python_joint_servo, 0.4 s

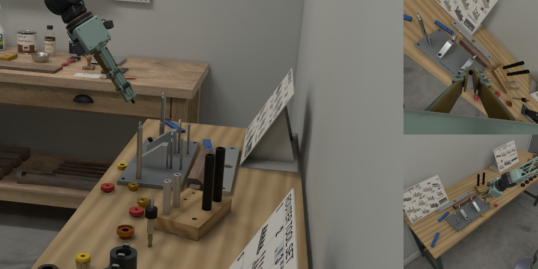R joints 4 6 130 -52 14 32, 687 -115 1098, 54 -23 -81, 9 -94 33, 12. Torso joints 13. Camera 386 -1909 1558, 28 91 -30, 96 -27 6
arm.servo_j([0.077, 0.113, 2.269, -0.903, 0.242, 0.558])
arm.gripper.move(0.012)
torso.move(0.013)

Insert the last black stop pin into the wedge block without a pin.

arm.servo_j([0.065, 0.167, 2.328, -1.422, 0.195, 1.094])
arm.gripper.move(0.000)
